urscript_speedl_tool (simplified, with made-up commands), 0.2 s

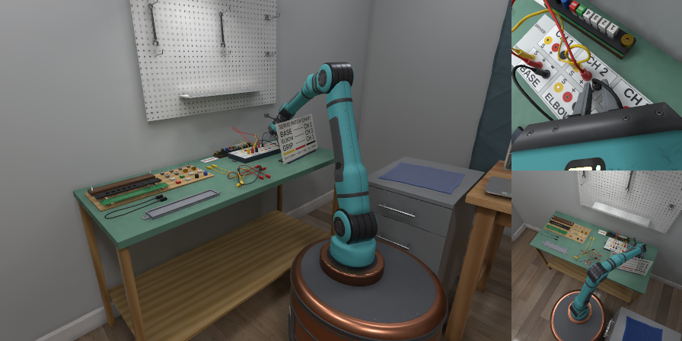R 42 444 1729, -61 79 -7, -11 0 99, 19. Base. Camera 1252, -1 34 94, 100 2 0

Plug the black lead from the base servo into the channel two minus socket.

speedl(in_tool([0.054, -0.004, -0.136, -0.19, -0.07, -0.14]), a=5)
rq_move(212)
set_base([0.000, 0.000, 0.00])
